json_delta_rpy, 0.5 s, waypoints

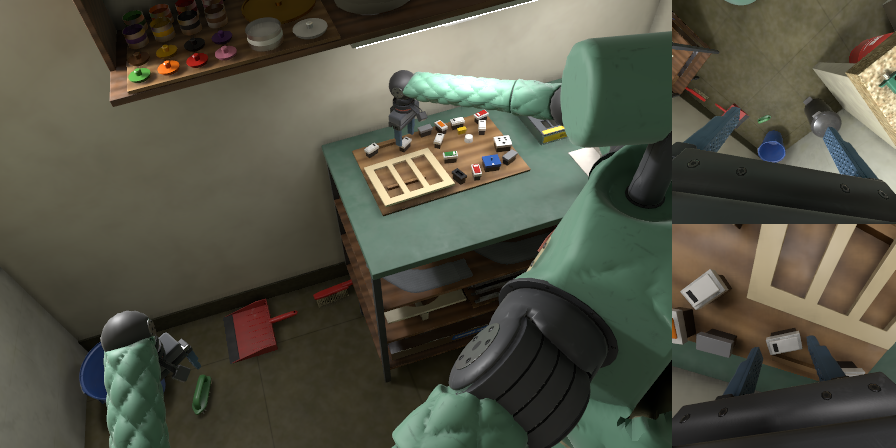R 840 -560 883, 0 0 -100, -2 100 0, 59. L 649 500 1093, 0 0 -100, 0 100 0, 110. Base. Camera 16 539 2076, 49 -43 -76, -76 -64 -12

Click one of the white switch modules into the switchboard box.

{"right": {"position": {"x": 0.1, "y": 0.3, "z": -16.1}, "rotation": {"roll": 0.0, "pitch": -0.1, "yaw": 0.0}, "grip": 0.17}, "base": {"forward": 0.0, "left": 0.1, "turn_left": 0.0}}
